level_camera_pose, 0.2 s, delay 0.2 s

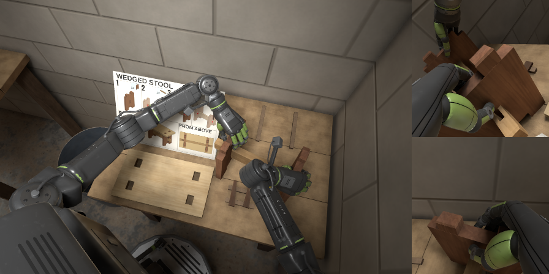R 269 850 309, 29 81 52, 88 -1 -48, 24, tips 17 34 123, 24 73 125, 5 73 123, -12 83 122, -28 85 109. L 65 879 435, 10 98 -17, -66 20 73, 21, tips 25 -38 121, 22 -77 126, 4 -71 124, -12 -83 122, -27 -85 109. Base. Camera 1036, -2 89 46, 100 2 0
R567712327529581552588499452024t500500500i500500500m500500500r500500500l500500500 L516720359510598483434520573021t500500500i500500500m500500500r500500500l500500500 B500500500

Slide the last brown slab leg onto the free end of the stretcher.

R567713327529581551588499452056t498480500i497512500m499512502r500501500l500503500 L516720359511598483435520573069t491532503i499487500m500483502r500489500l500491498
